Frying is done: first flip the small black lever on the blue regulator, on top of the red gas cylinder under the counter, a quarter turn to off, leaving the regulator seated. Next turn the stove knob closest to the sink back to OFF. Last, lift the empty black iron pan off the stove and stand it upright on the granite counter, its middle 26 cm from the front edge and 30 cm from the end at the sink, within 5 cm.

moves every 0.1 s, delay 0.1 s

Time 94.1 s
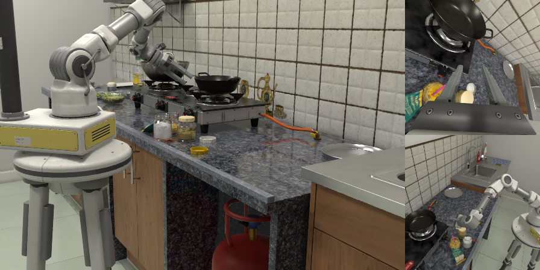C514 R483563737581557515551444435047e454489649

R462554518489509496500
R465551516490508496500
R472539512492506497500
R481526509495504497500
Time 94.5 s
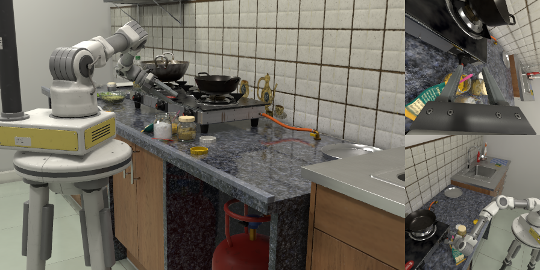C514 R468584744585553496540432438047e437513669

R491513505498502499500
R496506502499501500500
hold
hold
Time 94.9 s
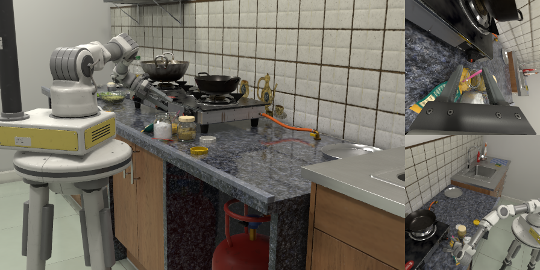C514 R464589745585551492537429440047e428524674

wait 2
R500500501
R501501500
R507505500
R516509499
